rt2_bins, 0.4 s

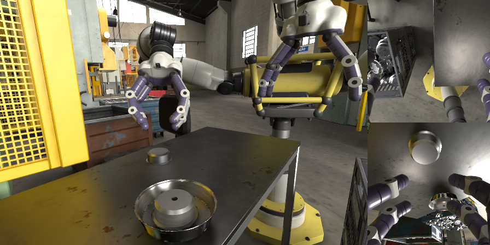R 783 -530 138, 52 11 -85, -22 98 -1, 74, tips 29 -50 234, 29 50 235, -29 49 234, -29 -49 234. L 668 -98 215, 0 0 -100, -49 -87 0, 202, tips 29 117 235, 29 -117 235, -29 -117 235, -29 117 235. Camera 1321 -304 257, -94 -25 -22, -25 97 -3

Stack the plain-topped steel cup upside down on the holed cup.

0 103 116 115 128 128 124 162 128 128 128 128 128 128 128 128 128 128 128 128 128 128 128 128 128 128 0 128 128 128 128 128 128 128 128 128 128 128 128
